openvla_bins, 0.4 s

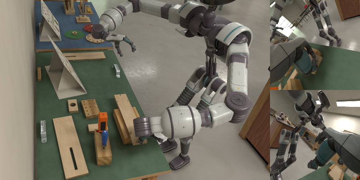R -56 -274 1781, 49 81 32, 78 -25 -58, 96, tips 21 0 153, 29 117 155, 6 117 154. L 39 261 1344, -24 71 67, -32 59 -74, 0, tips 24 -46 133, 28 -69 135, 9 -55 79. Base. Camera 1888, 13 -79 -60

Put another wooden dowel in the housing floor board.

128 128 128 128 128 128 208 128 128 128 128 128 128 128 128 128 128 129 129 128 128 128 0 128 128 128 128 128 128 128 128 128 128 128 128
